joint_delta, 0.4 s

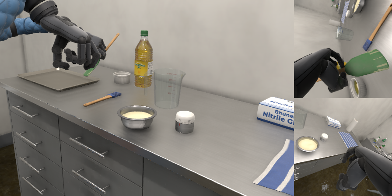R joints 105 33 -64 108 67 -109 72, 531 -149 238, 0 0 -100, 99 -14 0, 19, tips 17 22 108, 26 71 109, 6 44 75, -13 40 66. L joints 7 95 8 118 63 -47 -6, 537 476 151, 43 46 -78, -81 57 -11, 3, tips 18 -32 107, 25 -57 108, 6 -45 63, -14 -43 56. Torso joints 311. Camera 656 -827 400, 7 94 -32, 100 -7 3

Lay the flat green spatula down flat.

R500500500500500500500501t500500500i500500500m500500500r500500500 L398600539511665522571497t502491496i499507497m500500500r500501500
